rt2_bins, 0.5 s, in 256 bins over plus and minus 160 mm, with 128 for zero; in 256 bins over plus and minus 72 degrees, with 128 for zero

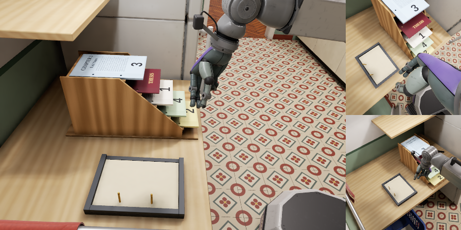R 649 364 233, -18 61 -77, 61 -54 -58, 23, tips 15 27 122, 23 64 123, 6 64 123, -8 32 78, -18 33 70. Base. Camera 530 846 576, 28 -73 -62, -92 -39 4

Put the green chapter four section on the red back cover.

0 155 27 83 152 153 81 207 128 128 128 128 128 128 129 128 128 127 128 128 128 128 128 128 128 128
